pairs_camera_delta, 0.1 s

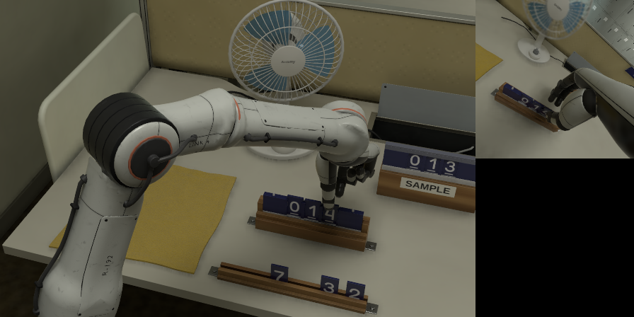R 193 74 1432, -1 79 62, 31 -59 75, 23, tips 21 44 176, 34 89 177, 9 89 178, -14 57 94, -31 56 84. Base. Camera 1046, -1 -80 -60

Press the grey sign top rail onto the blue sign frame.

position x=-10 y=-25 z=-9 rotation rx=-0.1 ry=+0.0 rz=-0.1 grip=+1 thumb thumb_x=+0 thumb_y=+0 thumb_z=+0 index index_x=+0 index_y=+0 index_z=+0 middle middle_x=+0 middle_y=+0 middle_z=+0 ring ring_x=+0 ring_y=+1 ring_z=-1 little little_x=+1 little_y=-1 little_z=+1
